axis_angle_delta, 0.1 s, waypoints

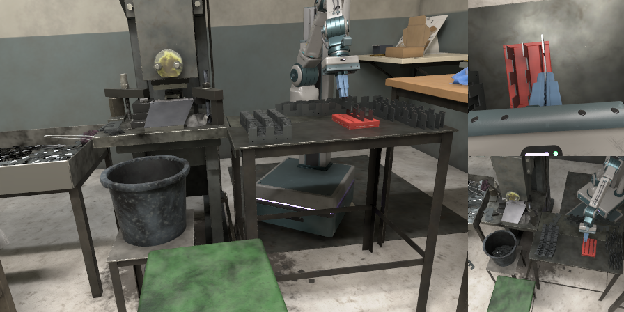R 584 316 801, 31 23 -92, 59 -80 0, 1. Base. Camera 1734 578 983, -81 -49 -32, -50 86 -5

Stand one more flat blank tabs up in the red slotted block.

position: -0.4 0.9 -2.4; rotation: -0.41 0.77 0.49 1.3; gripper: 0.0
base: 0.0 0.0 0.0
